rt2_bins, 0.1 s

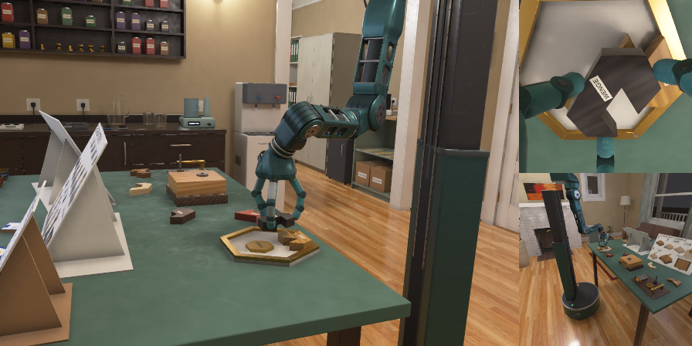R 354 211 76, 0 0 -100, -79 61 0, 74, tips 0 -29 153, 46 27 153, -46 27 153. Base. Camera 359 1231 386, 3 -98 -20, -100 -4 3

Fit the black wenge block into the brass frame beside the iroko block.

0 128 128 128 128 128 128 153 128 128 128 128 128 128 128 128 128 128 128 128
